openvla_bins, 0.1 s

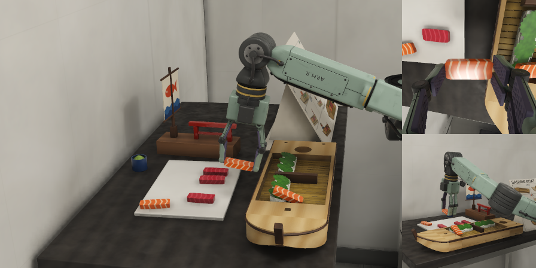R 87 54 1356, -13 92 36, 97 19 -14, 65. Base. Camera 652, -5 -94 -34

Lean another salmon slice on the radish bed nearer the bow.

149 127 126 129 127 137 133 128 128 128
